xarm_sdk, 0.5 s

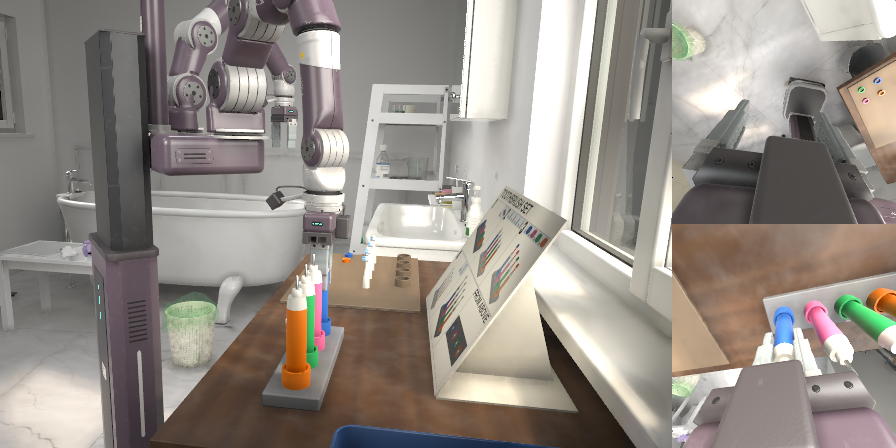R 70 -516 116, 0 1 -100, -68 -73 -1, 27. L 424 281 318, 0 0 -100, 0 -100 0, 94. Base. Camera -372 -1203 370, 56 81 -19, 83 -56 3
right.set_servo_cartesian([70.5, -515.6, 116.3, -179.7, 0.6, -42.7])
right.set_gripper_position(247)
left.set_servo_cartesian([423.7, 281.0, 318.4, -180.0, 0.1, 0.0])
left.set_gripper_position(850)
base.move(0.0, 0.0, 0.0)

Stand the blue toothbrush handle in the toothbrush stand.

right.set_servo_cartesian([70.2, -515.4, 116.2, -179.5, 0.4, -42.7])
right.set_gripper_position(391)
left.set_servo_cartesian([423.8, 281.1, 318.3, -180.0, 0.1, 0.0])
